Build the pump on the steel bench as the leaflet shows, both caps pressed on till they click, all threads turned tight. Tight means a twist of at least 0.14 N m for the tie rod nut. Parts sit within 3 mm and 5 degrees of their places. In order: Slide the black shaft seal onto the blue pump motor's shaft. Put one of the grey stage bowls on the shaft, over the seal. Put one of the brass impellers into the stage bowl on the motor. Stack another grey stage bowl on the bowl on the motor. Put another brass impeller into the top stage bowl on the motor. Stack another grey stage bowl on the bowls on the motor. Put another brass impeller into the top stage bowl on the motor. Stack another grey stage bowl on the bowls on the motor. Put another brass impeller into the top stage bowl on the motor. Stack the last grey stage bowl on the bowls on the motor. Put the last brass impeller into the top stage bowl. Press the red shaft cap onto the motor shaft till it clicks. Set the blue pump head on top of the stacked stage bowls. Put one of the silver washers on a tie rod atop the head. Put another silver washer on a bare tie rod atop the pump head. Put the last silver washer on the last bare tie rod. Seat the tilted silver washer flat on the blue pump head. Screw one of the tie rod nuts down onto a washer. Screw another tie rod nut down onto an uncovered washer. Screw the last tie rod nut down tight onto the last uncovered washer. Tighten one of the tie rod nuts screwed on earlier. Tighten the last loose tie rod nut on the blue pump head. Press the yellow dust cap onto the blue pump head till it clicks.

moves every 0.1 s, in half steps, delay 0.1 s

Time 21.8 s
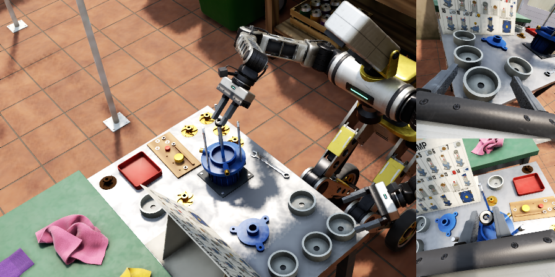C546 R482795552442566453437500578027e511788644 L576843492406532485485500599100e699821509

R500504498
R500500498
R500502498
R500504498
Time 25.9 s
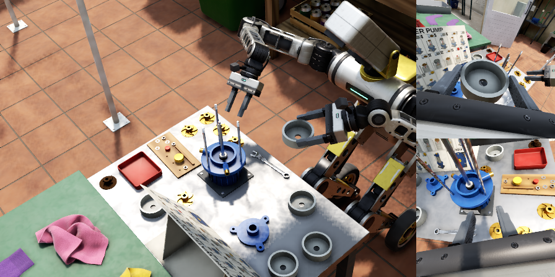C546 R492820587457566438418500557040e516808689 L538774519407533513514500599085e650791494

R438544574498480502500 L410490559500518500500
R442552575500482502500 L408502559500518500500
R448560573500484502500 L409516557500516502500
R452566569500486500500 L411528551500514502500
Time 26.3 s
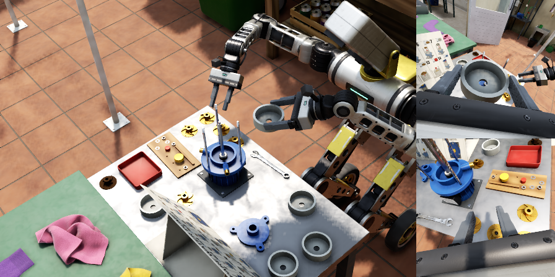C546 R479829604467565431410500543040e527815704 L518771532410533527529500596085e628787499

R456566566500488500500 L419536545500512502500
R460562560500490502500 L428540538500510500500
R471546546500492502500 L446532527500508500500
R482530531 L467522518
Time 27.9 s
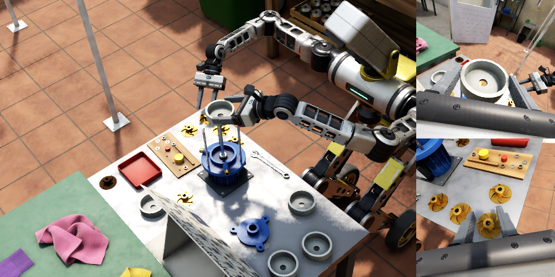C546 R467847623475564428406500533040e534818710 L485782551413533538540501591085e598792515

L496530502
L500534498
L502536500
L502544500e507512486
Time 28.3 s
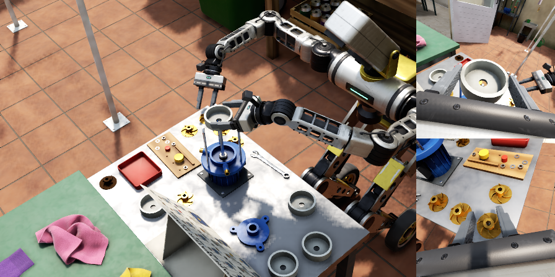C546 R467847623475564428406500533040e534818710 L484789552413532538540501592085e597795514

L500556500
L500566500
L500572500
L500572500
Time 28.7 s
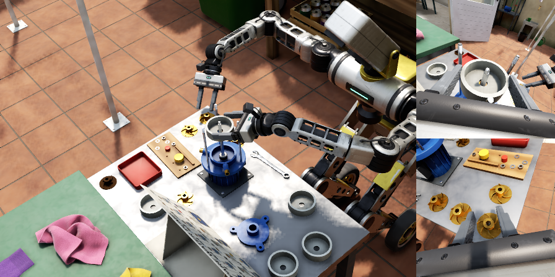C546 R467847623475564428406500533040e534818710 L484802553413532538540501592085e598799511

L500572500
L500572500
L500568500
L500554500
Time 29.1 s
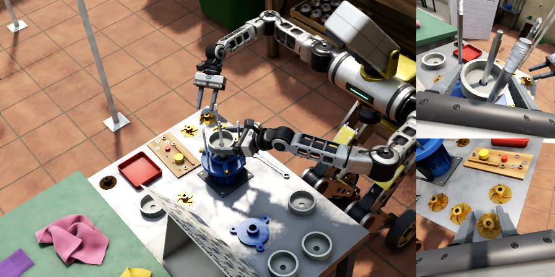C546 R467847623475564428406500533040e534818710 L484818553413532538540501592085e599806509

L500536500
L500526500
L500516500
L500508500
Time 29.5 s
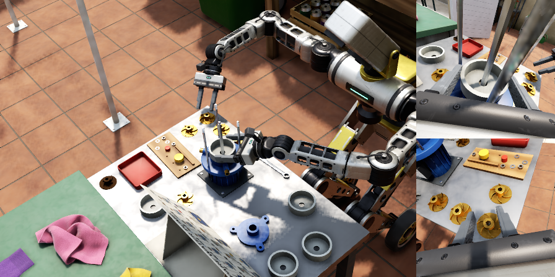C546 R467847623475564428406500533040e534818710 L484826553413532538540501592085e599810508

hold
L500504500500500498500
hold
hold
R502512500500498500500 L500500500500500500511
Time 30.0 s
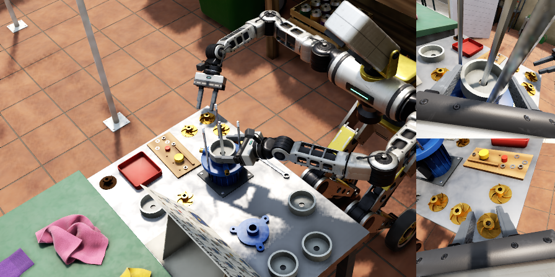C546 R467847623475564428406500533040e534817710 L484826553413532538540500592085e599811508

R502526500500496500500
R502534502500496500500 L500498500
R502534502500496500500e500506500 L502498500
R502528502e500508500 L514496495e511488491
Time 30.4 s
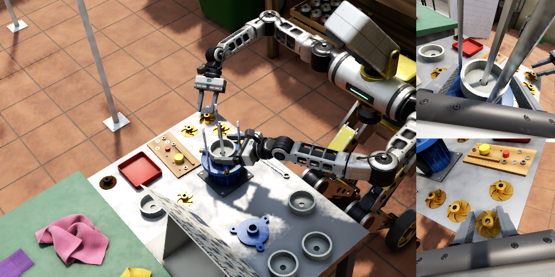C546 R467852623476564427405500531040e534818711 L484826553413532538540500592096e599811508

R502520500500500500460 L529498488
R500506500500500500500 L549494477
L568496468
L582494463
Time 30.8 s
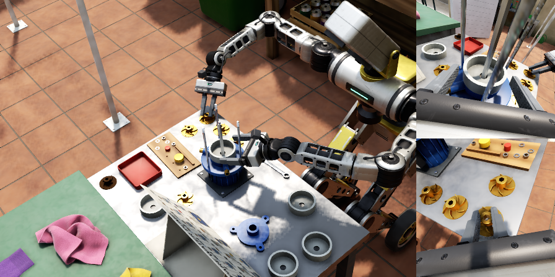C546 R467856623477564427405500530021e534819711 L490825550413532538540500592096e605808504

L588496461500500500504
L589504457500502498500
R500502500 L587512453500504498500
R500490500 L583520449500506500500
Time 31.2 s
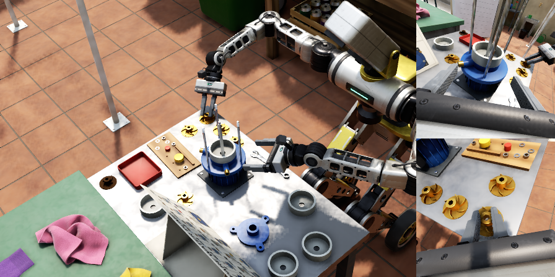C546 R467856623477564427404500530021e534819711 L509825541413532538540500592100e623808494

R500470500 L579528447500506500500
R500438498 L577534446500506502500
R502416498 L575538446500506502500
R502402494500504500500 L573542446500506500500
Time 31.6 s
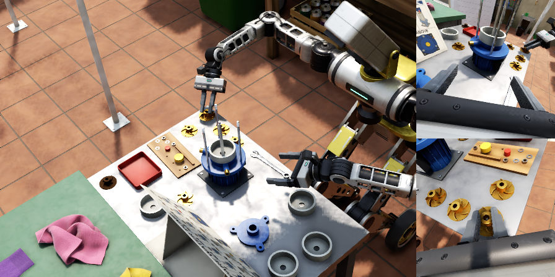C546 R467851623477564427404500530021e534818710 L524829531414532540543500590100e643818489

R503398490500510500500 L573544448502508500500
R507396484500514500500 L567542452
R509398479500516500500 L559538457500504502500
R510400473500516500500 L544530471500504500500
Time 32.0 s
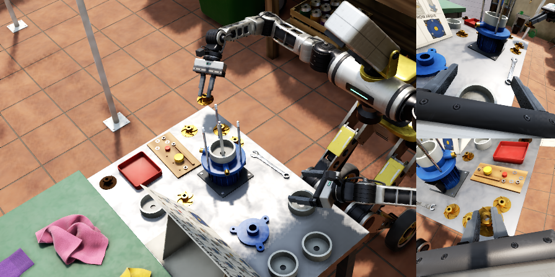C546 R468827621473565429407500536021e531817708 L542840518416531545547500588100e660827491

R508402466498516500500 L527520480500504500500
R506406458498518500500e463466456 L513510489
R509412448500518502500
R510416436500516502500
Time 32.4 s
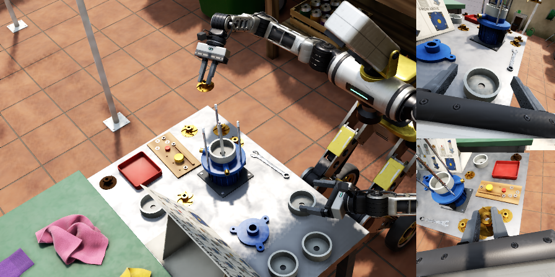C546 R470806614464564432412501547021e523812700 L549844514417531547549500587100e666829492

R508424430500516500500
R508428426500516500500
R509432422500516500500
R511438418498516500500
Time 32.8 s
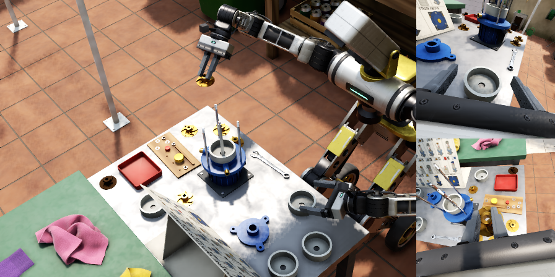C546 R472789599456565438418500558021e515800685 L549844513417531546549500587100e666829492

R513448415498516502500
R517462409500518502500
R520476403500518500500e505448416
R524496403500516500500
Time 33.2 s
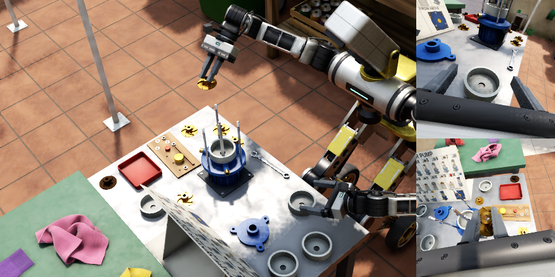C546 R475778580448564444427500568021e512789666 L549844513417531546549500587100e666829492

R526510405500514502500
R525526413500512502500
R522532425498510500500
R517528445498508500500
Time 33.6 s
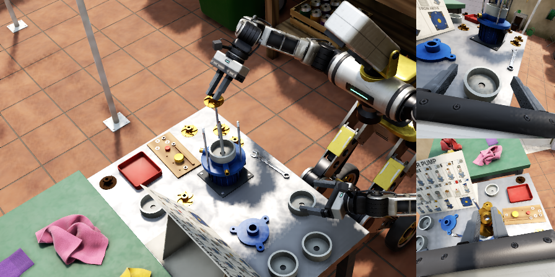C546 R480779560442564450435499576021e513782649 L549844513417531546549500587100e666829492

R512520465
R505510484500502500500
hold
hold
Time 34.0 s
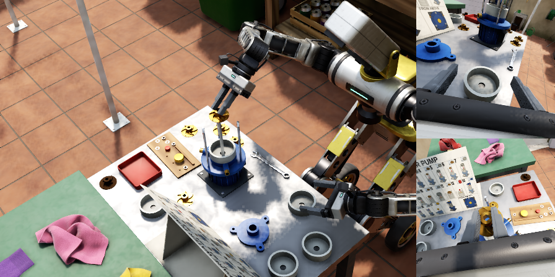C546 R482784551440564452438500578021e514782642 L549844513417531546549500587100e666829492

hold
R500514502
R500528504500498500500
R498532502
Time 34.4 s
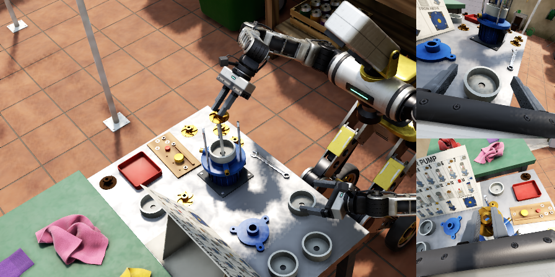C546 R482786551440564452438500578021e514782642 L549844513417531547549500587100e666829492

R498526502
R500522500
R500518500
R500516500
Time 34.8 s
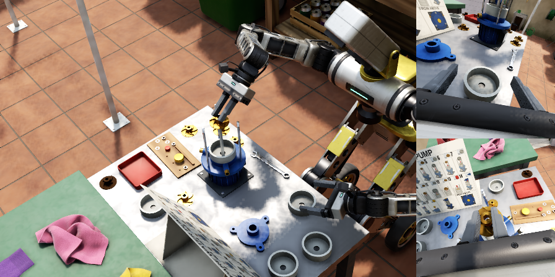C546 R482792552440564452437500578021e512785644 L549844513417531547549500587100e666829492

R500514500
R500508500
hold
hold
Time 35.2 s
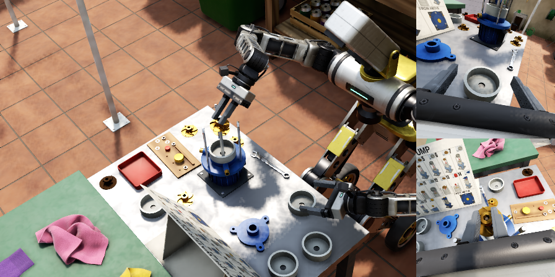C546 R482794552440564452437500578021e511787645 L549844513417531547549500587100e666829492

R502514500500500500504 L494514506
R502532500 L487528509
R500552500 L483538513
R500562502 L483540513
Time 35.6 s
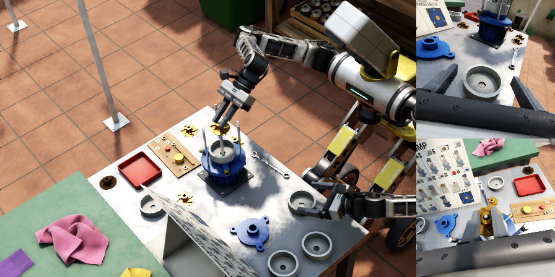C546 R482799552440564452437500578021e510788645 L547848515417531547549500587100e665830492

R500568500 L485534509
R500570500 L492524506500500500495e490504499
R500570500 L496512502
R502568500 L500502500500500500495
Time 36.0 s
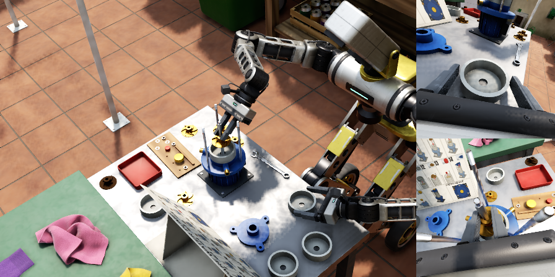C546 R482814552440564452437500578021e508794648 L544855517417531547549500587095e662833492

R500554500e496518508 L500500500
R500538502 L500500500500500500495
R502524500
R500518500500500500510 L500498500500500500495
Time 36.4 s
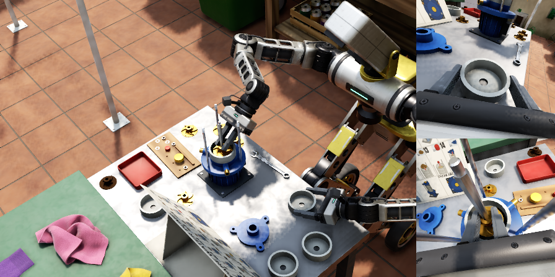C546 R482825552440564452437500578021e506799649 L544855516417531547549500587087e662833492

R500508500500500500508 L500484500
L500466500500500500495
L500440500
R502496502 L500418500
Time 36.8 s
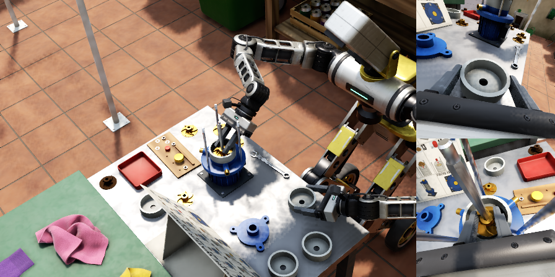C546 R482826552440564452437500578029e506800649 L544850517417531547549500587087e662832492

R508486506 L496404502500498500500
R515476513 L490398505500496500500
R527468524 L485396509500496500500
R540464532 L483396511500494500500e476450493
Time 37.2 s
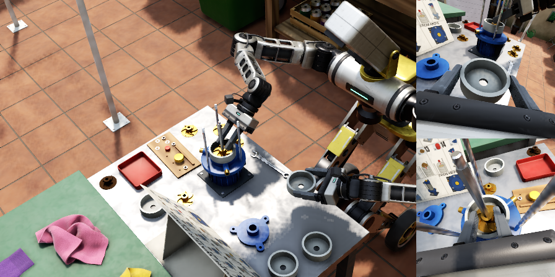C546 R485823554440564452437500578029e506799650 L543829517416531545547500588087e660824490

R555462545 L479398511500494502500
R567468556500498500511 L475398513500494502500
R565474560500488500500 L471402516500492500500
R552482561502476500500e510504575 L463404522500490500500
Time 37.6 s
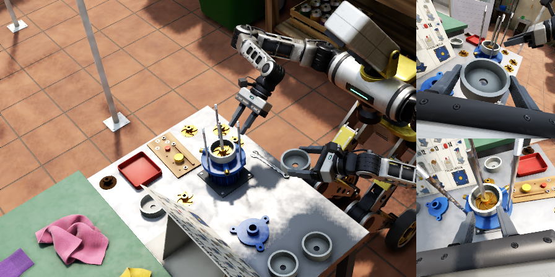C546 R497815564441564450436500577040e508795657 L538806520414531541543500590087e654814489

R533492556502462498500e515518591 L454412527500490500500
R515500549500452498500 L446418531500492502500
R501512546500448498500 L440424537500490502500
R491526546500448500500 L434430540500490500500
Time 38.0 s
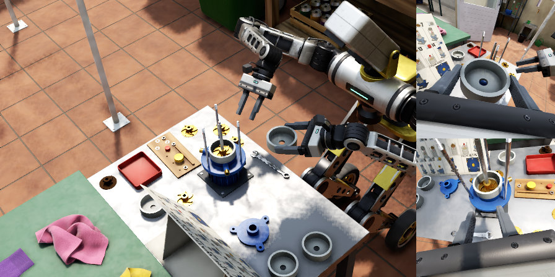C546 R503814576458564436416500554040e511799676 L527788526412531536537500593087e641802491

R481544545500450500500 L429440544500490500500
R473564545500454500500 L423452546500490502500e429440542
R470582538500456500500 L419464549500490502500
R470590528500458502500 L415480551500490502500
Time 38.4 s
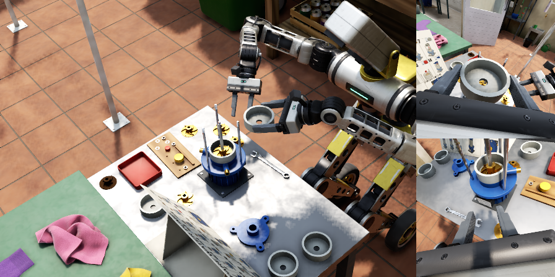C546 R499825586484564425402500521040e518811693 L511775536409531529531500595087e626789499

R473590514500462502500 L413502551500490500500
R480582505500466500500 L415518549500492500500
R488560499500474500500 L421530545500494502500
R494538500500484502500 L432538540500494502500
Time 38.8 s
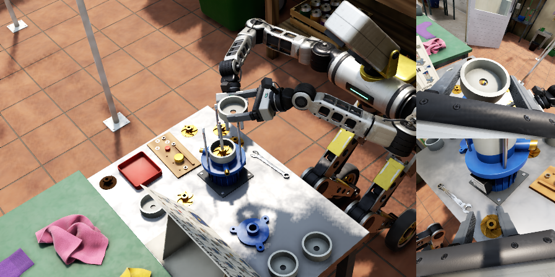C546 R494844588505564423400501494040e520816697 L493776547408531523525500597087e609783510

R498518500500492502500 L450532529
L469522518500498500500
L486512505
R500500500 L496504502
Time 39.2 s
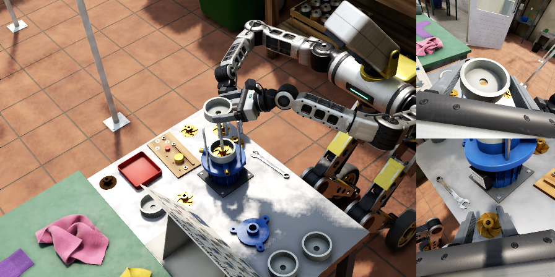C546 R493847588508564424401500489040e519817695 L483782553407531521522500598087e600784518

hold
hold
L502514498
L502528498
L502534496
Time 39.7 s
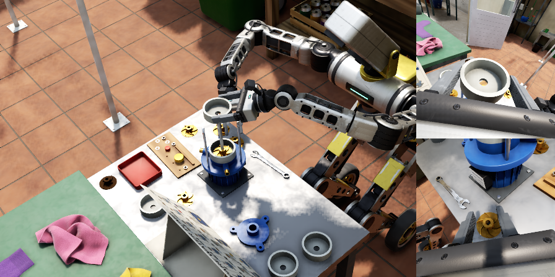C546 R493847588508564424401500489040e519817695 L483783553407531521522500598087e600784518

L502534498
L502536500
L500538500
L500548500
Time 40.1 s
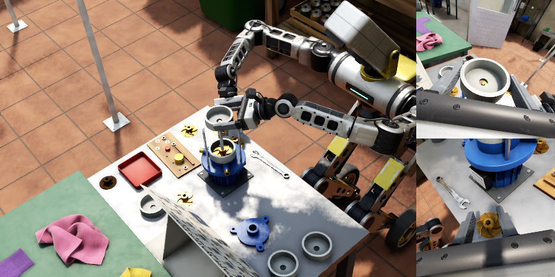C546 R493847588508564424401500489040e519817695 L483791553407531521522500598087e601786515

L500560500e502512492
L500568500
L500570500
L500570500
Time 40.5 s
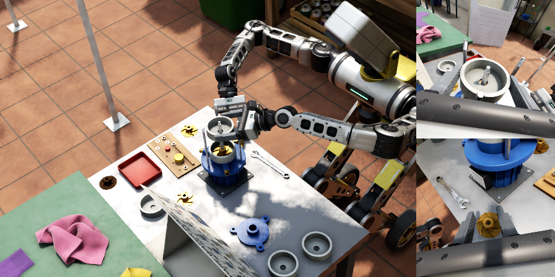C546 R493847588508564424401500489040e519817695 L483803553407531521522500598087e601789514

L500564500
L500548500
L500532500
L500522500
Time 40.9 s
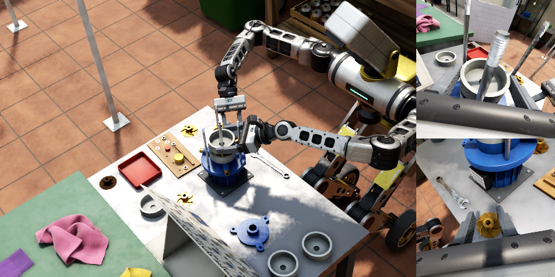C546 R493847588508564424401500489040e519817695 L483817552407531521522500598087e600798511

L500518500
hold
hold
hold
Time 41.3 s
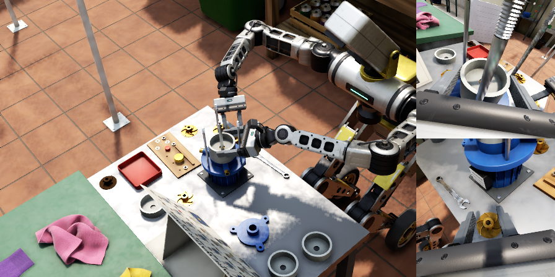C546 R493847588508564424401500489040e519817695 L483820553407531521522500598087e599801510

R502512500 L500502500500500500510
R502526502 L500500500
R502534502 Le500490502
R502532502 L502496500
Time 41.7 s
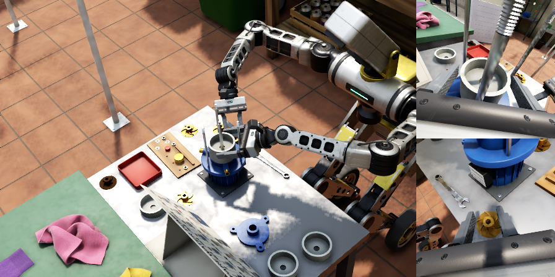C546 R494850588508564424401500489040e519818696 L483821553407531521522500598097e599801510

R502528502 L516498497
R500520500500502500460 L537498490
R500510500 L563496484
L585494481
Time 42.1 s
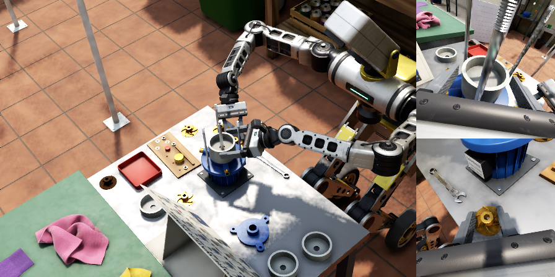C546 R494856589508564424401500489034e520819696 L487820552407531521522500598097e602800507

L598492476e581498453
L600486470500500500504e593486457
L597480458500498498500
R500498500 L591474445500498498500
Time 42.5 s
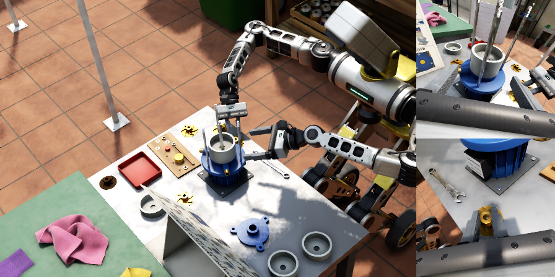C546 R494856589508564423401500490021e520819696 L507818546407530521522500598101e620800497

R500484500 L586468437500498498500
R500464500 L580468431500498498500e609474492
R500432500 L575476422500496498500e606482498
R502410504 L569490416e598504500
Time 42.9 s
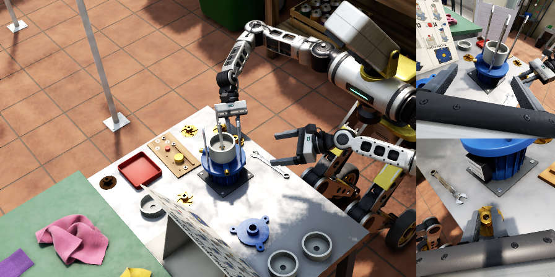C546 R494853589508564424401500490021e520818696 L526812533407531519520500598101e643796493

R505396512500502500500 L561508409500498500500e588528499
R509394523500506500500 L554522407498496500500e574542500
R512394531500510500500 L548534407e560548502
R516396535500510500500 L541544408500498498500
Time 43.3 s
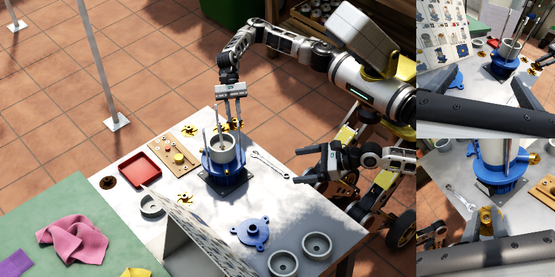C546 R495831591506564424400500492021e520815697 L540813514406531516517500599101e662801492

R516398535500512500500 L537552408500496498500
R514396531500516500500 L535558412
R509392517500522500500e491468483 L533564416498498500500
R504392496500528500500e482454467 L531570420500496500500
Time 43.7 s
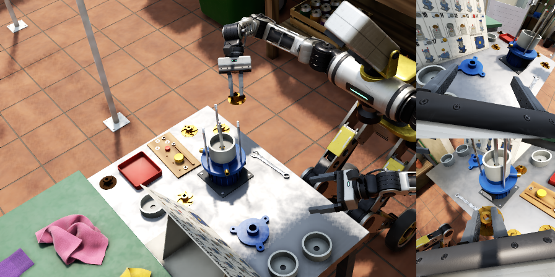C546 R498809599498564423400499502021e522812698 L548823494406532514515500599101e671811493

R496396474500538500500 L528572428
R489404453500544500500 L524568437498498500500
R482416435500550500500 L515552453498498500500
R477428420498552500500 L510534471
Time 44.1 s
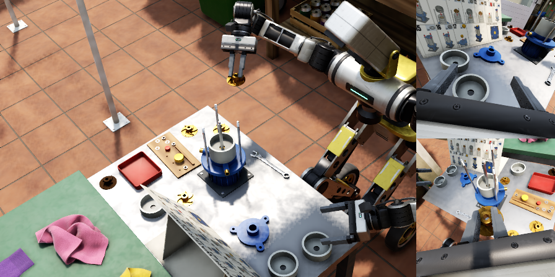C546 R498786594478565427404500529021e516799687 L555839478406532512512500599101e674818494

R473448410498550500500 L505518486
R470468404498548502500
R466494402500542502500
R464518402500534500500e506466406
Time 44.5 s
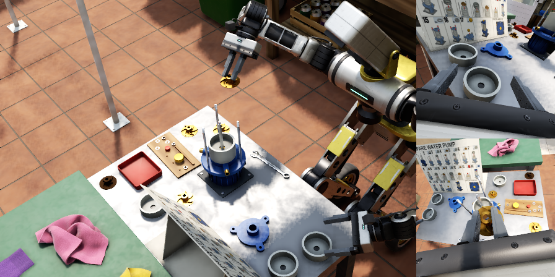C546 R492774576453565440422500562021e514783665 L556843474406532511512500599101e674820494

R463538410498524500500e503484420
R469546422498518502500
R475542442500510500500
R484528463500506500500
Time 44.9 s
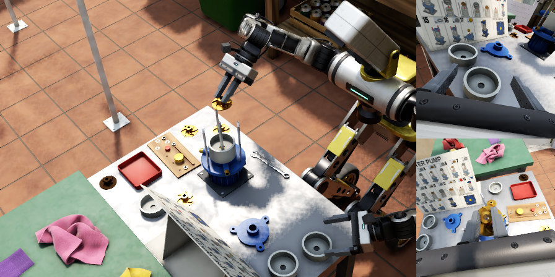C546 R485780557441564451436500577021e515779647 L556843474406532511512500599101e674819494

R491516483
hold
hold
hold
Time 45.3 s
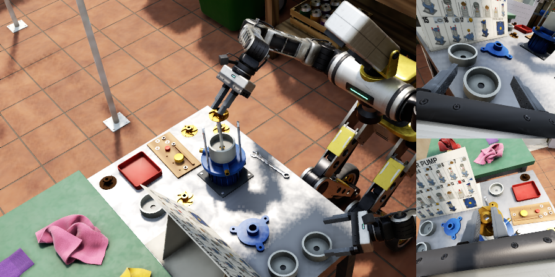C546 R482784552440564453438500579021e515780643 L556843474406532511512500599101e674819494

R500512500
R498524500500502500500
R498532500
R498530500
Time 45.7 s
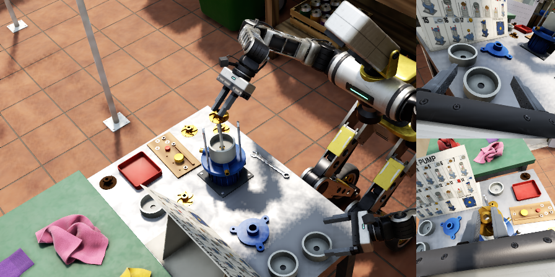C546 R482787552439564453439500579021e514781643 L556843474406532511512500599101e674819494

R498524502
R500518500
R502514500
R500514500
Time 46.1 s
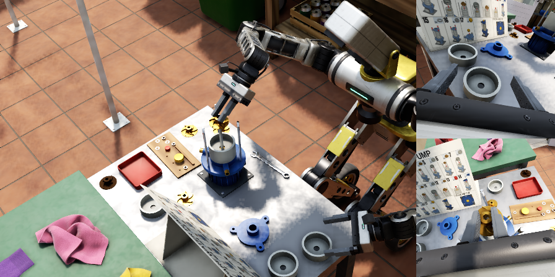C546 R482792552439564453439500579021e513783644 L556843474406532511512500599101e674819494

R500514502
R500512500
R500506500
hold
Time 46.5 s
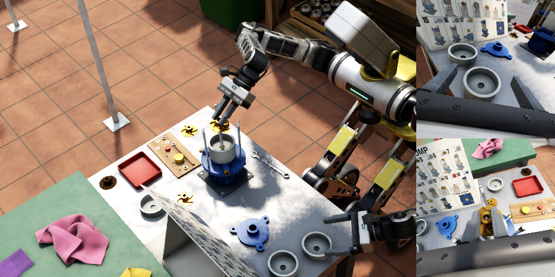C546 R482795552439564453439500579021e512785645 L556843474406532511512500599101e674819494

hold
R500514500500500500504 L492514502
R500532500 L484528503
R500552500 L480540503
